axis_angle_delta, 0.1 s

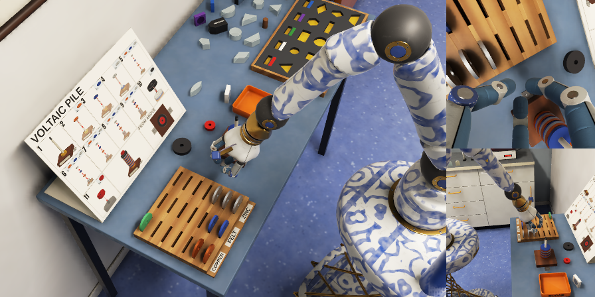R 479 236 102, 35 24 -91, 78 -61 14, 14, tips 0 -15 146, 13 7 147, -13 8 146. Base. Camera -32 725 1171, 42 -40 -82, -69 -72 0

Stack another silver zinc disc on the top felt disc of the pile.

position: -1.6 2.7 -1.0; rotation: -0.50 0.83 -0.25 13.9; gripper: 1.4; thumb: 0.0 0.0 0.0; index: 0.1 0.1 0.0; middle: 0.1 0.0 0.0
